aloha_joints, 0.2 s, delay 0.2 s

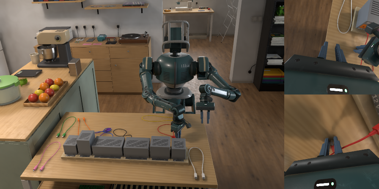R joints 71 -5 -63 44 57 -95 -17, 570 12 12, -1 2 -100, 86 -51 -2, 15. L joints 60 37 -51 107 45 -95 49, 554 178 129, 54 -2 -84, -3 -100 0, 25. Torso joints 303. Base. Camera 1986 -63 1020, -89 -9 -44, -9 100 -4
[1.052, 0.647, -0.883, 1.871, 0.784, -1.652, 0.858, 0.22, 1.235, -0.089, -1.092, 0.771, 0.996, -1.657, -0.288, 0.14, 0.303, 0.000, 0.000, 0.000]

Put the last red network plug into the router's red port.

[1.050, 0.648, -0.878, 1.872, 0.790, -1.646, 0.856, 0.22, 1.237, -0.089, -1.090, 0.773, 0.999, -1.662, -0.287, 0.00, 0.303, 0.000, 0.000, 0.000]
